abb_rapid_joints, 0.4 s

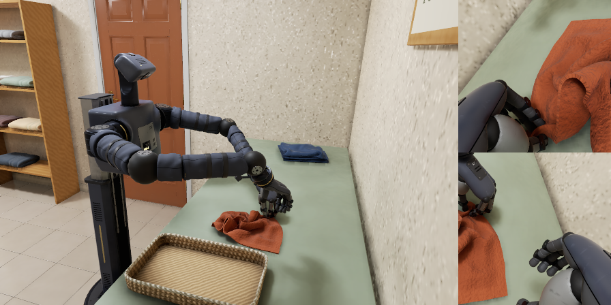R joints 91 37 -91 65 107 -56 -29, 681 -185 168, 0 -1 -100, 62 79 0, 46, tips 15 16 124, 21 78 125, 4 78 126, -12 78 121, -28 80 109. L joints 79 25 -101 80 56 -39 42, 639 37 17, 4 -3 -100, -86 51 -5, 8, tips 15 -33 125, 21 -55 126, 4 -57 125, -12 -54 121, -28 -58 109. Torso joints 661. Base. Camera 784 -1120 691, -25 91 -33, 96 27 2
T_ROB_R: MoveAbsJ [91.0,36.6,-91.5,65.2,107.4,-56.2,-28.5], vmax, fine, tool0;
T_ROB_R: g_MoveTo 46.5;
T_ROB_R: Set_thumb [15.0,16.3,124.3];
T_ROB_R: Set_index [21.0,77.7,125.5];
T_ROB_R: Set_middle [3.6,77.8,125.7];
T_ROB_R: Set_ring [-12.1,78.4,121.3];
T_ROB_R: Set_little [-27.7,79.9,109.1];
T_ROB_L: MoveAbsJ [78.7,25.0,-100.6,79.8,56.0,-39.0,41.6], vmax, fine, tool0;
T_ROB_L: g_MoveTo 8.1;
T_ROB_L: Set_thumb [15.2,-32.8,124.7];
T_ROB_L: Set_index [21.0,-54.6,125.6];
T_ROB_L: Set_middle [4.3,-57.1,125.0];
T_ROB_L: Set_ring [-12.4,-53.6,121.5];
T_ROB_L: Set_little [-27.8,-58.3,109.3];
Set_torso [660.8];
Set_base [0.0,0.0,0.0];

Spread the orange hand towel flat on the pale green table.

T_ROB_R: MoveAbsJ [91.0,36.5,-91.4,65.0,107.5,-56.2,-28.7], vmax, fine, tool0;
T_ROB_R: g_MoveTo 46.1;
T_ROB_R: Set_thumb [15.3,16.3,124.3];
T_ROB_R: Set_index [21.1,77.8,125.5];
T_ROB_R: Set_middle [3.6,78.0,125.7];
T_ROB_R: Set_ring [-12.4,77.9,121.6];
T_ROB_R: Set_little [-27.7,80.0,109.1];
T_ROB_L: MoveAbsJ [78.6,24.5,-100.6,78.9,56.7,-38.9,40.9], vmax, fine, tool0;
T_ROB_L: g_MoveTo 0.0;
T_ROB_L: Set_thumb [15.0,-40.9,123.9];
T_ROB_L: Set_index [21.1,-47.4,124.6];
T_ROB_L: Set_middle [4.3,-50.1,125.2];
T_ROB_L: Set_ring [-12.5,-46.9,121.6];
T_ROB_L: Set_little [-28.0,-49.3,109.4];
